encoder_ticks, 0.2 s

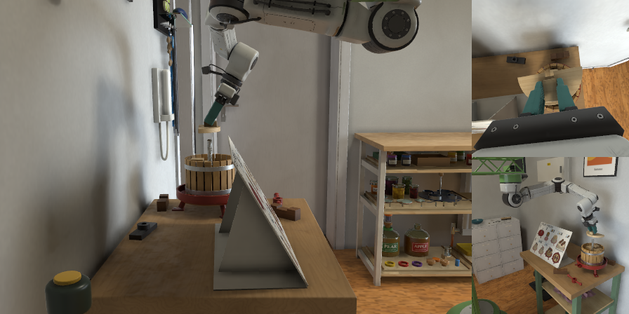R joints -2 102 105 98 -70 -80 76, 777 -320 299, 51 5 -86, 8 -100 0, 27. Torso joints 479. Base. Camera 671 1057 410, 2 -99 -17, -100 -1 -1
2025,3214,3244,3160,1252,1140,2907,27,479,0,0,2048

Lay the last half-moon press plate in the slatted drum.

2022,3208,3242,3224,1272,1144,2890,0,479,0,0,2048
